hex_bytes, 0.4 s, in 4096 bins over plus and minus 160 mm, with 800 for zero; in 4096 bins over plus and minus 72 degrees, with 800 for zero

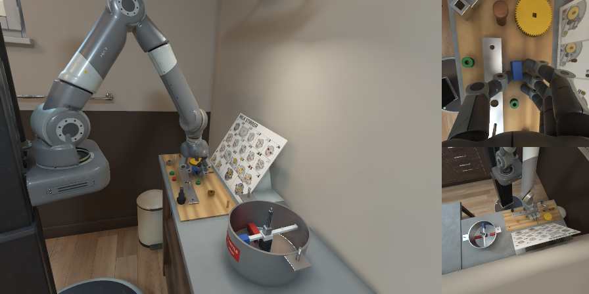R -76 480 956, 2 92 38, 96 -13 26, 16, tips 0 -16 177, 30 24 178, 0 23 179, -30 23 178. Camera 525, 3 36 93, 100 -9 0

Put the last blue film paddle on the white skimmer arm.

82781377B800800800FDD8008157F2800800800800800800800800800
